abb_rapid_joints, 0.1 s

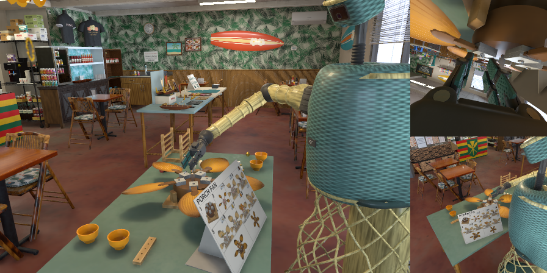R joints 102 91 48 105 -10 -32 76, 633 -500 915, 55 73 -41, -79 61 2, 31. Torso joints 724. Base. Camera 752 984 1491, -14 -95 -27, -99 15 -2
MoveAbsJ [102.3,90.9,47.8,105.0,-10.4,-32.5,75.6], vmax, fine, tool0;
g_MoveTo 31.0;
Set_torso [723.9];
Set_base [0.0,0.0,0.0];

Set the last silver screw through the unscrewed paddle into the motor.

MoveAbsJ [102.4,91.1,47.9,105.5,-11.0,-31.8,76.0], vmax, fine, tool0;
Set_base [-0.1,0.0,0.0];
